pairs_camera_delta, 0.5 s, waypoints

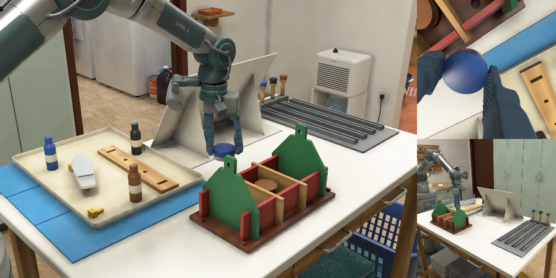R 12 24 1204, 0 91 40, -100 -4 9, 54. Base. Camera 1513, -1 -91 -41

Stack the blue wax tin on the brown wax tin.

position x=+99 y=+34 z=-38 rotation rx=+0.1 ry=+17.2 rz=+7.2 grip=-10 | base forward=+0 left=+0 turn_left=+0.0
